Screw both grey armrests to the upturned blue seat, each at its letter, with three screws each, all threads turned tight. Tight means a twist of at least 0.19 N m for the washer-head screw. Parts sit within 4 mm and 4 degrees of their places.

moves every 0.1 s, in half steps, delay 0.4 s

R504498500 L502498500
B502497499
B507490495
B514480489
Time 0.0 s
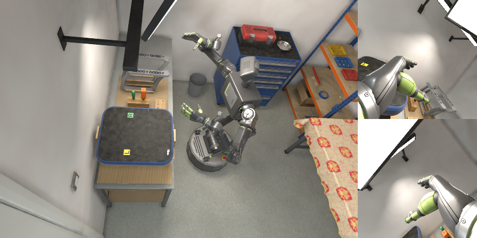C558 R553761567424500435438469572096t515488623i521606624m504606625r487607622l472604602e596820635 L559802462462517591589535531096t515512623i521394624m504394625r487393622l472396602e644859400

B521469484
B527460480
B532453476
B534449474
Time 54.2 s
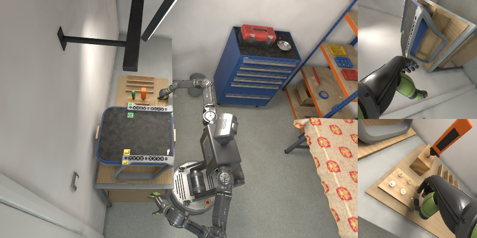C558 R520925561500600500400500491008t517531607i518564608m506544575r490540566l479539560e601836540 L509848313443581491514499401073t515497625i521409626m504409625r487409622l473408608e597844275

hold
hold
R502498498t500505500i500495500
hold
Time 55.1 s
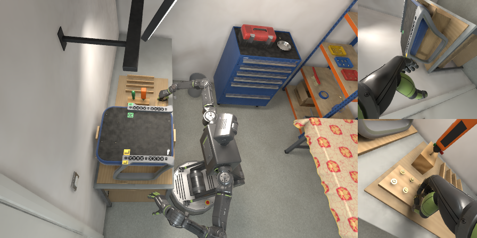C558 R520929561500600500400500491002t517535607i518560608m506544574r490540566l479539560e598838540 L509848313443581491514499401073t515497625i521409626m504409625r487409622l473408608e597844275

Rt500502498i500498498m500500497r500500498l500500498
Ri500499498r500500497l501500497
Rt500503499i500497499m500500497r500500497
Rm500500497r500500497l501500497
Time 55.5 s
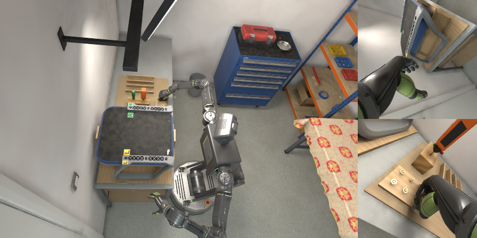C558 R520929561500600500400500491000t517534607i519555608m506544574r490540566l479539560e598838540 L509848313443581491514499401073t515497625i521409626m504409625r487409622l473408608e597844275

Rm500500497r500500497
R500498498m500500497
Rm500500497r500501498l500501498
R500492498
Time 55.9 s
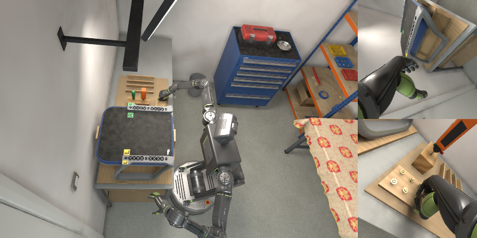C558 R520929561500600500400500491000t517534606i519555608m506544571r490540563l479539557e598838540 L509848313443581491514499401073t515497625i521409626m504409625r487409622l473408608e597844275

R500478498
R502464498
R502454500
R502438498
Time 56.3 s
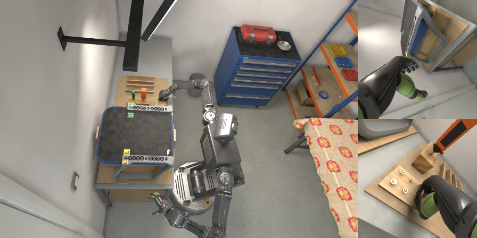C558 R520929561500600500400500491000t517534606i519555608m506544567r490541560l479540554e598838540 L509848313443581491514499401073t515497625i521409626m504409625r487409622l473408608e597844275

R500418498
R502402500
R502392500
R502388498498502500500
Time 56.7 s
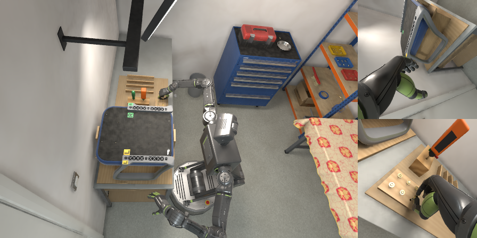C558 R520921561500600500400500491000t517534606i519555608m506544567r490541560l479540554e601836540 L509848313443581491514498401073t515497625i521409626m504409625r487409622l473408608e597844275

R500388498
R500388498
R500386496
R501388488
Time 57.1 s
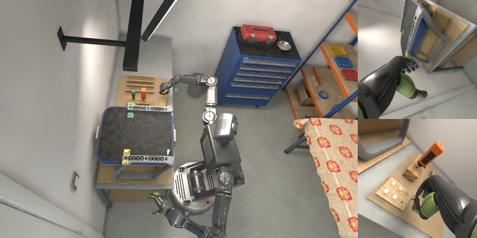C558 R520900561500600501400500491000t517534606i519555608m506544567r490541560l479540554e609830539 L509848313443581491514498401073t515497625i521409626m504409625r487409622l473408608e597844275

R500392474
R502400456
R503410438
R503426420
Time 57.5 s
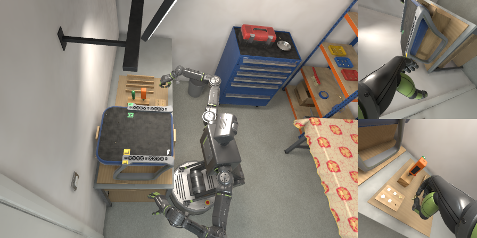C558 R520876560500600500400500492000t517534606i519555608m506544567r490541560l479540554e613826538 L509848313443581491514498401073t515497625i521409626m504409625r487409622l473408608e597844275

R502444406500498500500
R503464396
R504480392498498502500
R504490390
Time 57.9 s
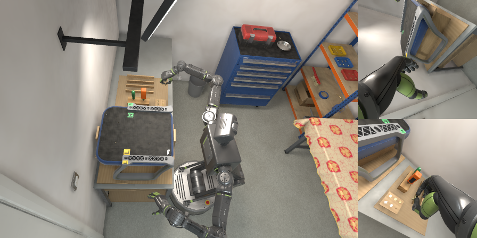C558 R521856550500600500400500491000t517534606i519555608m506544567r490541560l479540554e615823537 L509848313443581491514498401073t515497625i521409626m504409625r487409622l473408608e597844275

R504494388498498500500
R504498388
R504498386498498500500
R504498388
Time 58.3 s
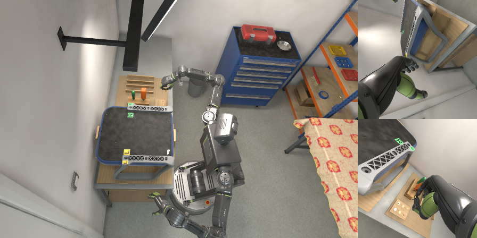C558 R521850528500600500400500490000t517534606i519555608m506544567r490541560l479540554e617820536 L509848313443581491514498401073t515497625i521409626m504409625r487409622l473408608e597844275

R504498388e439514511
R502498390498498500500
R502498392
R503500398498498500500
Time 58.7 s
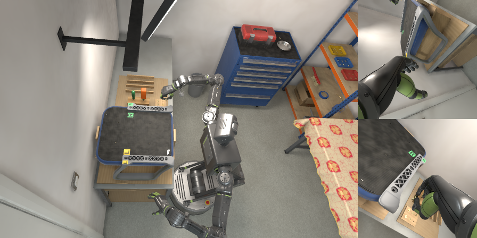C558 R522850504500600500401500489000t517534606i519555608m506544567r490541560l479540554e615818536 L509848313443581491514499401073t515497625i521409626m504409625r487409622l473408608e597844275

R504500412e335606479
R503498420e339592460
R504496414e351550441
R505496400e362506427
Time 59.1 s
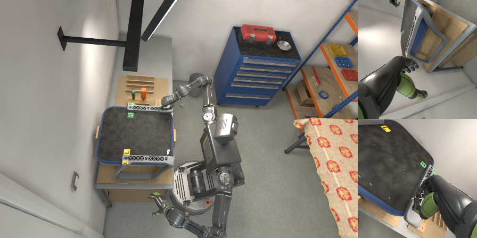C558 R523850480500600500401500488000t517534606i519555608m506544567r490541560l479540554e597824539 L509848313443581491514499401073t515497625i521409626m504409625r487409622l473408608e597844275

R508496388500498500500e375478419
R508496386500496500500e391456414
R508498388e411446416
R508498390500498500500e426432409
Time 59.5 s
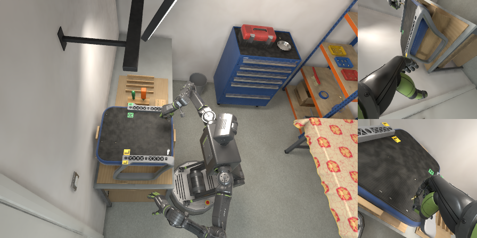C558 R523850462500600500401500488000t517534606i519555608m506544567r490541560l479540554e565841531 L508848313443581491514498401073t515497625i521409625m504409625r487409622l473408608e597844275

R506498390e440424408
R506500390e454420408
R508500390498498500500e468418407
R508498392e480418404
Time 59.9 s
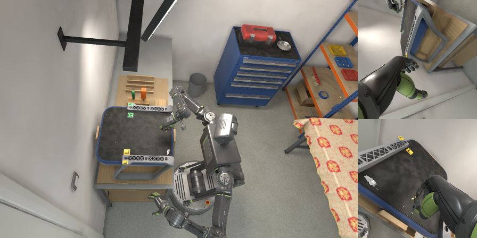C558 R524850438500600500401500486000t517534606i519555608m506544567r490541560l479540554e541833513 L508848313443581491514499401073t515497625i521409626m504409625r487409622l473408608e597844275

R507498396500498500500e490422405
R505500400e493444403
R505506416498498500500
R505516442
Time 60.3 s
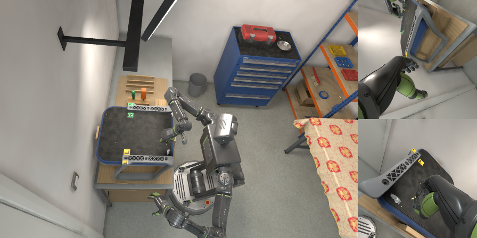C558 R525850414500600500401500485000t517534606i519555608m506544567r490541560l479540554e530816493 L509848313443581491514499401073t515497625i521409626m504409625r487409622l473408608e597844275

R503516470
R501508490
hold
hold
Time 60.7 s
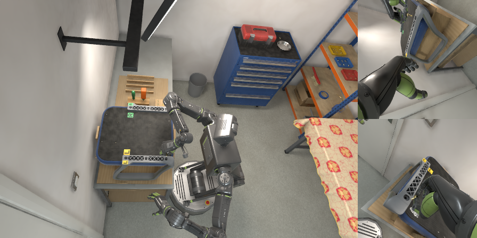C558 R525851394500600501401501484000t517534606i519555608m506544567r490541560l479540554e528804473 L509848313443581491514499401073t515497625i521409626m504409625r487409622l473408608e597844275

hold
hold
hold
hold
